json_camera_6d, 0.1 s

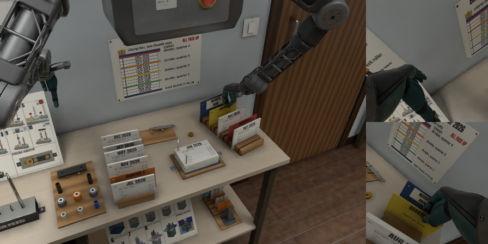R 203 -79 1420, -8 71 70, -55 -62 56, 0, tips 15 41 124, 24 53 126, 6 53 125, -10 40 64. L -463 -95 1135, 0 79 61, 39 56 -73, 96, tips 15 12 123, 21 -106 124, 4 -106 125, -13 -107 122. Base. Camera 915, 0 -79 -61
{"right": {"position": [0.203, -0.079, 1.420], "rotation": [-0.832, 0.341, -0.438, -0.549, -0.620, 0.560], "gripper": 0.000, "thumb": [0.015, 0.041, 0.124], "index": [0.024, 0.053, 0.126], "middle": [0.006, 0.053, 0.125], "ring": [-0.010, 0.040, 0.064]}, "left": {"position": [-0.463, -0.095, 1.135], "rotation": [0.920, -0.240, 0.309, 0.391, 0.564, -0.728], "gripper": 0.096, "thumb": [0.015, 0.012, 0.123], "index": [0.021, -0.106, 0.124], "middle": [0.004, -0.106, 0.125], "ring": [-0.013, -0.107, 0.122]}, "base": [0.000, 0.000, 0.000]}

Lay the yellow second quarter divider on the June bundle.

{"right": {"position": [0.203, -0.079, 1.420], "rotation": [-0.832, 0.342, -0.438, -0.549, -0.620, 0.560], "gripper": 0.000, "thumb": [0.018, 0.063, 0.114], "index": [0.021, 0.041, 0.120], "middle": [0.005, 0.044, 0.119], "ring": [-0.010, 0.040, 0.061]}, "left": {"position": [-0.463, -0.095, 1.135], "rotation": [0.920, -0.240, 0.309, 0.391, 0.564, -0.728], "gripper": 0.096, "thumb": [0.015, 0.012, 0.123], "index": [0.021, -0.106, 0.124], "middle": [0.004, -0.106, 0.125], "ring": [-0.013, -0.107, 0.122]}, "base": [0.000, 0.000, 0.000]}
